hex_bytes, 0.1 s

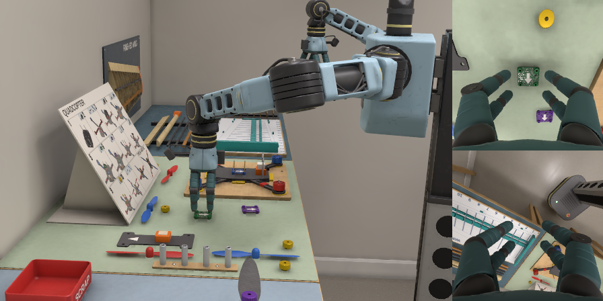R 299 254 1960, 0 100 0, 45 0 -89, 42, tips 19 -29 131, 19 29 131, -19 29 131, -19 -29 131. L -45 468 1301, 0 100 0, 2 0 100, 50, tips 18 33 131, 19 -33 132, -19 -33 131, -19 33 131. Base. Camera 509, 1 26 97, 100 -2 0

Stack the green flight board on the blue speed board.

8008008008008008009FB8008008008008008008008008008008008008018028588008008008DF800800800800800800800800800800800800800800800
